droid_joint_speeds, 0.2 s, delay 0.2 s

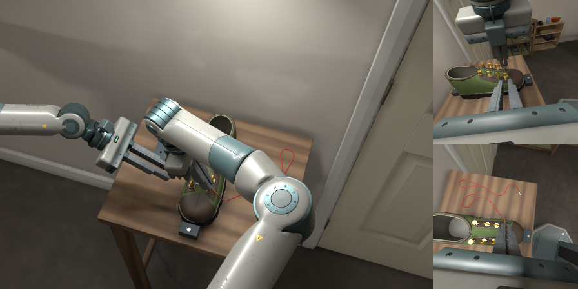R joints 97 10 -103 89 -91 97 -23, 622 -51 115, 7 -34 -94, -98 -19 0, 3. L joints 71 49 -85 109 -71 31 -40, 603 52 114, 16 -85 -50, -98 -19 0, 13. Torso joints 662. Base. Camera 96 -354 1279, 47 24 -85, 47 -88 1

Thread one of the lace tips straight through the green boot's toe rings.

[-0.08, 0.18, 0.15, 0.09, 0.04, -0.23, -0.06, 1.00, 0.00, -0.08, -0.05, -0.03, -0.09, -0.06, 0.07, 0.89, 0.000, 0.000, 0.000, 0.00]
